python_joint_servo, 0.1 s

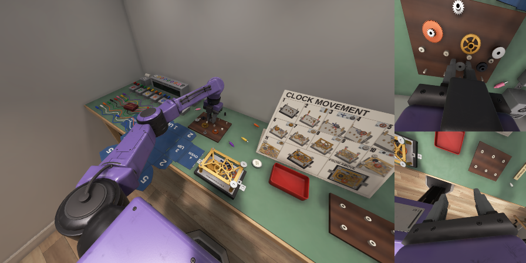R joints 151 58 69 109 75 143 -31, 370 -247 315, 0 0 -100, 46 -89 0, 62. L joints 83 30 104 51 -63 -116 -125, 658 282 26, 0 0 -100, 6 100 0, 23. Torso joints 672. Base. Head 32 46. Camera 118 43 539, 58 37 -72, 53 -85 0
right.servo_j([2.641, 1.008, 1.211, 1.895, 1.303, 2.489, -0.540])
right.gripper.move(0.062)
left.servo_j([1.450, 0.531, 1.821, 0.897, -1.092, -2.026, -2.180])
left.gripper.move(0.023)
torso.move(0.672)
base.move(0.000, 0.000, 0.000)
head.move(0.561, 0.811)

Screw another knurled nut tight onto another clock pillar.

left.servo_j([1.458, 0.535, 1.820, 0.905, -1.081, -2.037, -2.169])
left.gripper.move(0.000)
